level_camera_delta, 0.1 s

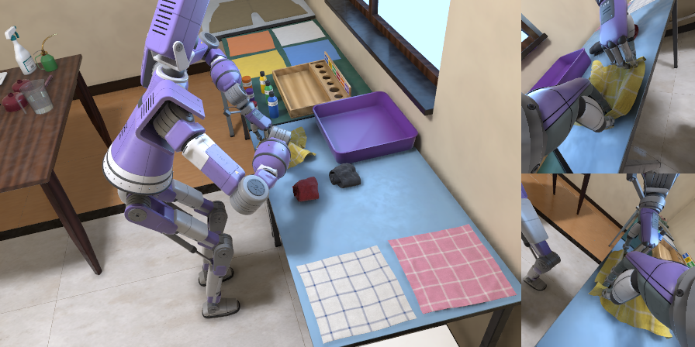R -103 1092 1285, 0 100 0, -31 0 95, 0, tips 16 44 123, 21 57 125, 4 54 125, -12 50 122. L -135 1092 1440, 0 100 0, -86 0 51, 0, tips 15 -42 123, 21 -57 125, 4 -56 125, -13 -51 122. Base. Camera 1876, -9 66 75, 99 13 0

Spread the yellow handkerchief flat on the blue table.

R500503499502500501500t501507497i499493498m500497498r500500500 L500502500t501492497i500507498m500502499r500500500 B500500500
